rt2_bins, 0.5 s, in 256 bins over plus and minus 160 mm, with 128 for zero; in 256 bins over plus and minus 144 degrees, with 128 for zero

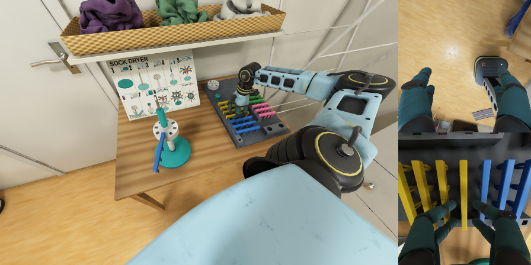R 381 -499 65, 1 5 -100, -94 34 0, 27, tips 19 -22 131, 19 22 131, -19 22 131, -19 -22 131. L 353 378 237, 0 0 -100, 0 -100 0, 112, tips 19 66 131, 19 -66 131, -19 -66 131, -19 66 131. Base. Head -38 54. Camera 110 -45 572, 46 -36 -81, -62 -79 0

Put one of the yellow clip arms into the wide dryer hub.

0 129 130 119 128 128 128 216 128 133 128 128 125 129 128 122 128 128 133 128 128 128 128 128 128 128 0 128 128 128 128 128 128 128 128 128 128 128 128 128 128 128 128 128
